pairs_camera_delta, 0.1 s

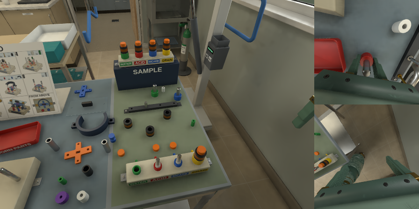R 397 46 357, 0 71 71, 100 6 -7, 110. L -670 152 543, 0 71 71, -99 10 -11, 35. Base. Head 5 45. Camera 1364, 0 -71 -71

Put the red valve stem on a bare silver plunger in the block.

R: position x=+0 y=+0 z=+0 | L: position x=+3 y=-19 z=-20 grip=-11 | base forward=+0 left=+0 turn_left=+0.0
